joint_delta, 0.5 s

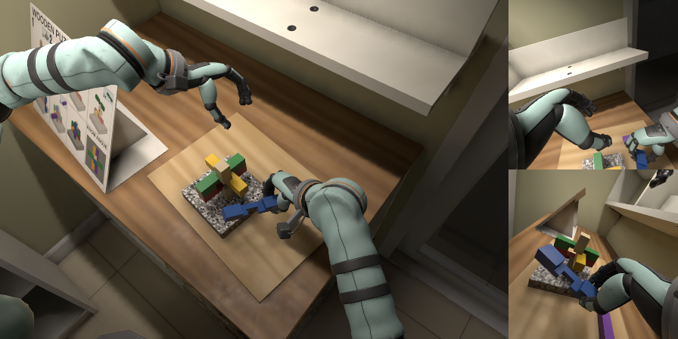R joints 64 19 -41 79 92 -71 14, 529 90 850, -20 28 -94, 47 87 16, 19, tips 13 23 104, 18 54 105, 4 54 105. L joints 71 74 -37 118 94 -82 105, 544 174 1050, 8 -50 -86, -99 -16 0, 46, tips 12 -10 105, 17 -69 105, 3 -68 105. Torso joints 190. Base. Camera 270 -147 1507, 38 40 -84, 66 -75 -6

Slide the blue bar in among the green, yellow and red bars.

R448513553564434601736485t501515495i500491497m500494498 L500500500500500500500501t500500500i500500500m500500500 B500500500
